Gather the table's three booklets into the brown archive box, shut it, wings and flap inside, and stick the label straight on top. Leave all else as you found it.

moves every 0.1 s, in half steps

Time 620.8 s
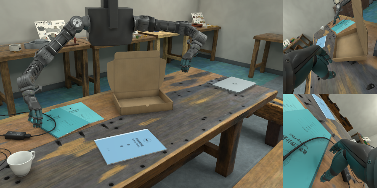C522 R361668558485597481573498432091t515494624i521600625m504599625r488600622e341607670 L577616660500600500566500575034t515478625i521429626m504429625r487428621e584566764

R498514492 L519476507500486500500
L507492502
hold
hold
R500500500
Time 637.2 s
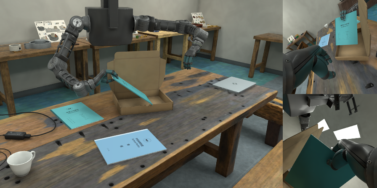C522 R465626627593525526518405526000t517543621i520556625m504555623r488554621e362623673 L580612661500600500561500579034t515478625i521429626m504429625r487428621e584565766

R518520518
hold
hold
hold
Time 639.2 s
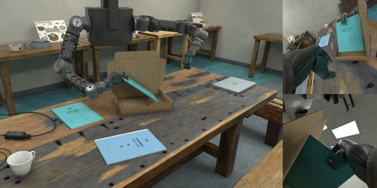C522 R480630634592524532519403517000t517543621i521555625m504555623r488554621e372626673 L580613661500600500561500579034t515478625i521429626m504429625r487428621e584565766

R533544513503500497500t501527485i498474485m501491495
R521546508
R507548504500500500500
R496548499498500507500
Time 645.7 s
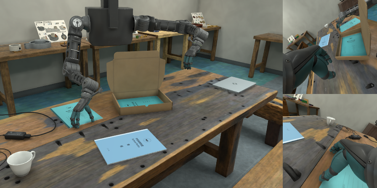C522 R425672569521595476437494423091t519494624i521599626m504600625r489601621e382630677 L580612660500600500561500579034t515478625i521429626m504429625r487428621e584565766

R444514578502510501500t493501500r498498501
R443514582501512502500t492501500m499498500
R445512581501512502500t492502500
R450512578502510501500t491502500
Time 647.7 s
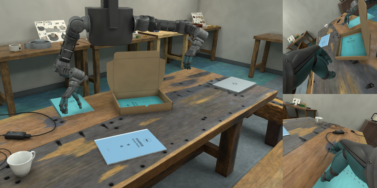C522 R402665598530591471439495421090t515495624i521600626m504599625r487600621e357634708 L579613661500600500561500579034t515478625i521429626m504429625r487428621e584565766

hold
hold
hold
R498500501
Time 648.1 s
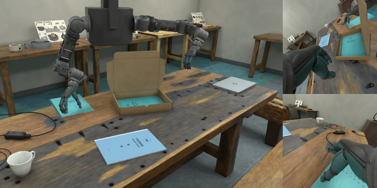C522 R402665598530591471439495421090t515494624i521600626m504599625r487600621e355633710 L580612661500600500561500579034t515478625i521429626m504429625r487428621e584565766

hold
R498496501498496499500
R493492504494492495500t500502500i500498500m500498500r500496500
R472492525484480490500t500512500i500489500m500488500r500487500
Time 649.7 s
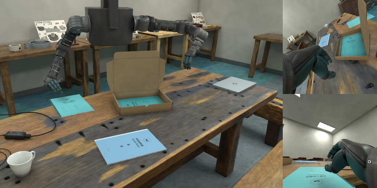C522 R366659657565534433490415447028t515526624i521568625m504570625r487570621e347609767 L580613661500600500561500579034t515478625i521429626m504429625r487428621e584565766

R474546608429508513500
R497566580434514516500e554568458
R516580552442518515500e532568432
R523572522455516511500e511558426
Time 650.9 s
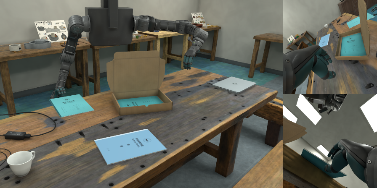C522 R367676672551500414500400500030t515524625i521569625m504570625r487570621e358626752 L580613661500600500561500579034t515478625i521429626m504429625r487428621e584565766

R505500490
R511498482e491500492
R521498466e483500486
R525498457t500506500i500496500m500495500r500496500e482502482
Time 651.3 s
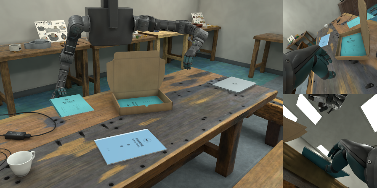C522 R370676667551500414500400500030t515525625i521569625m504569625r487570621e356626751 L580613661500600500561500579034t515478625i521429626m504429625r487428621e584565766

R528498454e492506481
R526498461t500506500i500495500m500495500r500496500e501508483
R519498471t500504500i500495500m500495500r500496500e505506488
R511500482i500495500r500496500e504504493
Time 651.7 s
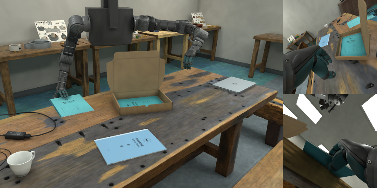C522 R375675659551500414500400500016t515532625i521563625m504562625r487564621e356627747 L580612661500600500561500579034t515478625i521429626m504429625r487428621e584565766

R504500493t500508498i500496499m500498499e503502497
R501500498t500501500i500499500m500499500r500498500
hold
Rt500502501i500497501m500496501r500496500
Rt500504500i500496500m500495500r500496500
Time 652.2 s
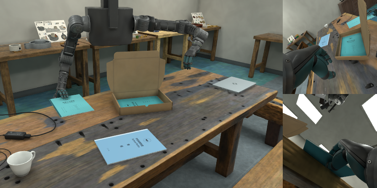C522 R375675659551500414500400500011t515534625i521560626m504560626r487561621e356628747 L580613661500600500561500579034t515478625i521429626m504429625r487428621e584565766

Rt500506500i500494500m500494500r500495500
Rt500506500i500494500m500494500r500495500
Rt500505500i500494500m500494500r500495500
Rt501509497i499495498m500497498r500493500
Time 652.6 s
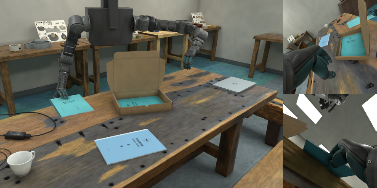C522 R375675659551500414500400500001t515539626i521555626m504555627r487555622e356628747 L580613661500600500561500579034t515478625i521429626m504429625r487428621e584565766

Rt503526488i499487493m501493495r501497499
Rt505539477i498479488m501488492r502493497
Rt506542473i498477487m501487492r502492496
R500498500t506541474r501493497
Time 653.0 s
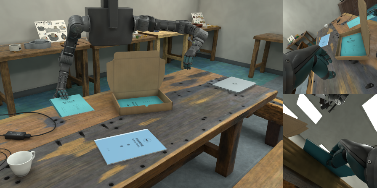C522 R375675659551500414500400500000t515541624i521553625m505554625r488554622e356628747 L580613661500600500561500579034t515478625i521429626m504429625r487428621e584565766

R500486500m500487493
R500472500i498477488
R500448500
R498426501500500500500e473460548
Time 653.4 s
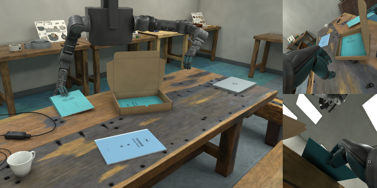C522 R375668659551500414500400500000t516542624i521554625m502553625r488552621e355625751 L580612661500600500561500579034t515478625i521429626m504429625r487428621e584565766

R499414498500498500500e466454548
R503414491498496499500i498475487
R520418469495486497500
R538424447493472496500t505539476i498473486
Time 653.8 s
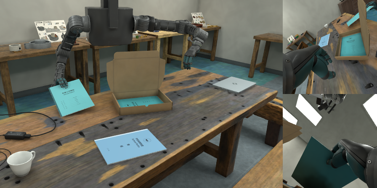C522 R378650655557499418500400501000t517543624i522556626m502553625r488551621e348617758 L580613661500600500561500579034t515478625i521429626m504429625r487428621e584565766

R554428423491460497500
R565430411489454497500
R575434408489450499500
R580436413490450501500
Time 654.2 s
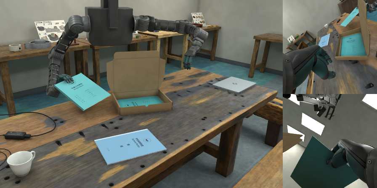C522 R393636638581494442498400507000t517543624i521556626m502552625r488551621e339620740 L580613661500600500561500579034t515478625i521429626m504429625r487428621e584565766

R588440417492450502500t503538477i498472485
R593444422494452502500
R601452427497454503500
R607456434499456502500
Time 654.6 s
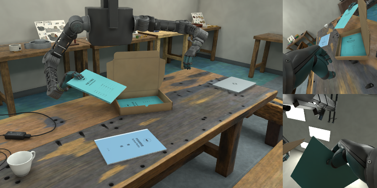C522 R414625624596494473497401510000t517543624i521556626m502552624r488551621e338623712 L580613661500600500561500579034t515478625i521429626m504429625r487428621e584565766

R616462442501456504500
R621468451504456505500
R627474464503458510500t502538476i498471484
R630478480503460516500
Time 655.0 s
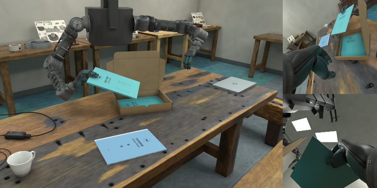C522 R439619616600500503500400508000t516543624i521556626m502552624r488551621e349624687 L580613661500600500561500579034t515478625i521429626m504429625r487428621e584565766

R630484500500462521500
R626490522497466524500
R614500547495470525500
R599510564494474523500e538498474
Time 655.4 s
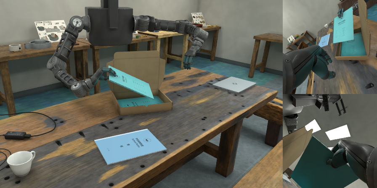C522 R464619622595518527515402512000t516543624i521556626m502552625r488551621e360621672 L580612661500600500561500579034t515478625i521429626m504429625r487428621e584565766

R570514560496480516500t501538477m503487493r500497499e528504489
R546510547498486509500
R522506523499494504500
R507500508
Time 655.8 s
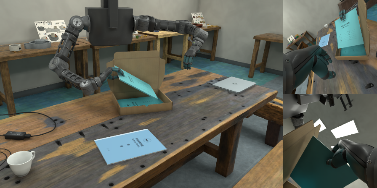C522 R472621631591525534521403515000t516543624i521556626m501552625r487551621e364622671 L580613661500600500561500579034t515478625i521429626m504429625r487428621e584565766

hold
hold
R494506500494498495500
R488516502490496495500
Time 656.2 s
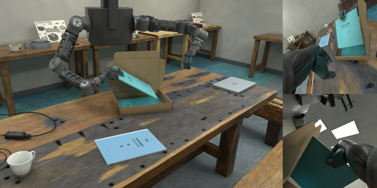C522 R471622631591525534520403517000t516543624i521556626m501552625r487551621e364622671 L580613661500600500561500579034t515478625i521429626m504429625r487428621e584565766

R490528503486496494500
R500538506483494493500t500538477m504487492r501496498
R520542511
R538544514495498497500
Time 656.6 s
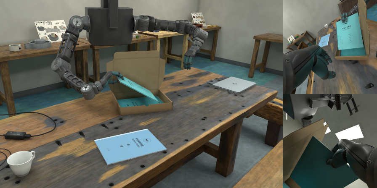C522 R472629632590525535516405526000t516543624i521556626m501552625r487551621e368623670 L580613661500600500561500579034t515478625i521429626m504429625r487428621e584565766

R544546516499500498500
R539546513
R528546510501500496500
R516546506
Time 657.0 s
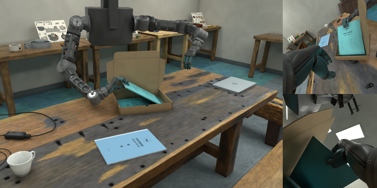C522 R480639635591523535514405526000t516543624i521556626m501552625r487551621e377625671 L580613661500600500561500579034t515478625i521429626m504429625r487428621e584565766

R504546501497500505500t499538477m504486492
R498548499494500516500
R493550496493500525500
R491548497492500530500t499529485i498477489m502490495r500498499
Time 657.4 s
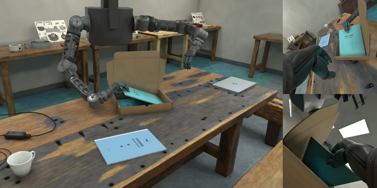C522 R479650634587535534525408530000t516542624i521555626m503552625r488550620e378625670 L580613661500600500561500579034t515478625i521429626m504429625r487428621e584565766

R493536498492500523500t499511496i499492497m501497499r500499500
R498524499494500516500t500500499i500502500m499502500r500502500
R500514500t500499499i500504500m499504500r500505500
R500506500t500498499i500506500m499506500r500507500
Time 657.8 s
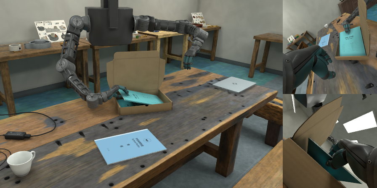C522 R478655634583544533534412533003t516538624i521558626m502555625r487553620e376623668 L580613661500600500561500579034t515478625i521429626m504429625r487428621e584565766

R498504501498500507500t499487499i500515499m500514500r500515501
R496502499496500514500t499485500i500510500r500513501
R491500497492500528500t499487499i500505500m501508500r500509501
R486500494487500541500t499493499r500504500
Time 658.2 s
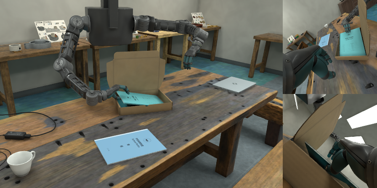C522 R477656634576557531546419536031t515522624i521568625m503567625r487567621e373622667 L580613661500600500561500579034t515478625i521429626m504429625r487428621e584565766

R481498493485500548500t499497500m501500501
R479498492485500548500t499500500r500501500
R474492491486500544500t500502500
R470484490488502537500t500504500
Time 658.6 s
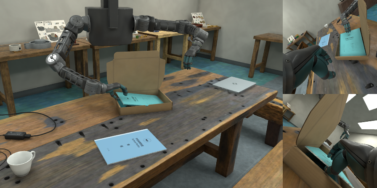C522 R472656632553582523570443543032t514520624i521568625m504567626r487568621e363612660 L580613661500600500561500579034t515478625i521429626m504429625r487428621e584565766

R465466490491500526500t500505501
R463452488496500514500t500505501
R470454490
R479466494
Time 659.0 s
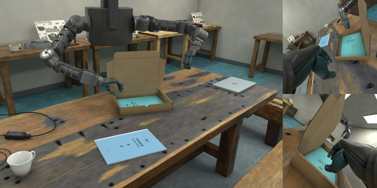C522 R464648630545587521575450544027t515526625i521568625m504567626r487568621e355605657 L579613661500600500561500579034t515478625i521429626m504429625r487428621e584565766

R491482497
hold
hold
hold
R489502485497502503500t500494500i500505500m500506500r500506500
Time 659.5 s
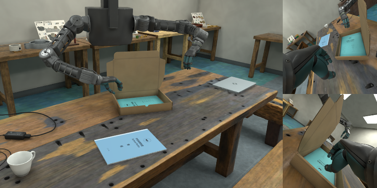C522 R464646630546587521575450544027t515526625i521568625m504567626r487568621e354604657 L580613661500600500561500579034t515478625i521429626m504429625r487428621e584565766

R474504464493506504500t500483500i500517500m500518500r500514501
R452508433487512506500t500472500i500528500m500527500r500524501
R435514409481518508500t500475500i500524500m500523500
R424516395478522509500i500514499m500515499r500517499
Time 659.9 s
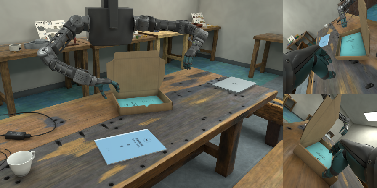C522 R455648617543590510580457542079t515500625i521594626m504593626r487591623e351601657 L580612661500600500561500579034t515478625i521429626m504429625r487428621e584565766

R421514390478522509500
R421514390476522509500
R421514390476524511500
R419514393476524511500
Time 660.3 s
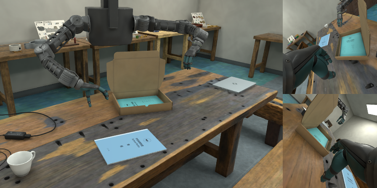C522 R439651594537592488589469534090t515494625i521599625m503599625r487600622e347597657 L580613661500600500561500579034t515478625i521429626m504429625r487428621e584565766

R418512393474524512500
R418512393474526512500
R418512393474526512500
R418512393474526512500
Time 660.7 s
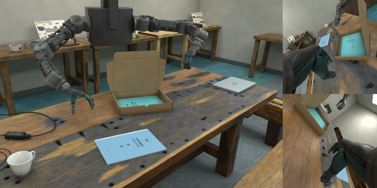C522 R421654570525591467596481522090t515494625i521599625m503600625r487600622e347595655 L580613661500600500561500579034t515478625i521429626m504429625r487428621e584565766

R418512395472526513500
R419510397472528513500
R422510407474528512500
R441506428478522511500
